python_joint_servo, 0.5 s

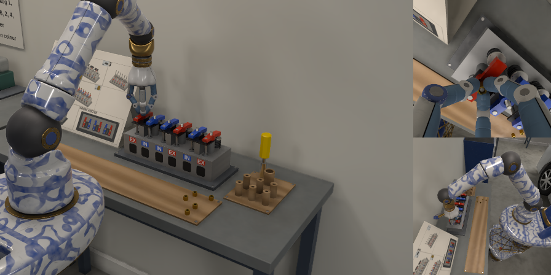R joints 2 38 22 86 -15 59 105, 568 114 144, 0 0 -100, 15 -99 0, 7, tips 0 -12 146, 10 4 147, -9 7 146. Torso joints 554. Base. Camera -567 -798 737, 78 46 -43, 52 -85 4
arm.servo_j([0.035, 0.659, 0.376, 1.508, -0.262, 1.025, 1.830])
arm.gripper.move(0.007)
arm.move_thumb(0.000, -0.012, 0.146)
arm.move_index(0.010, 0.004, 0.147)
arm.move_middle(-0.009, 0.007, 0.146)
torso.move(0.554)
base.move(0.000, 0.000, 0.000)

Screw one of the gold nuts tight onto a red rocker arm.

arm.servo_j([0.026, 0.655, 0.365, 1.509, -0.253, 1.025, 1.870])
arm.gripper.move(0.000)
arm.move_thumb(0.000, 0.001, 0.140)
arm.move_index(-0.008, -0.002, 0.136)
arm.move_middle(0.004, -0.007, 0.136)
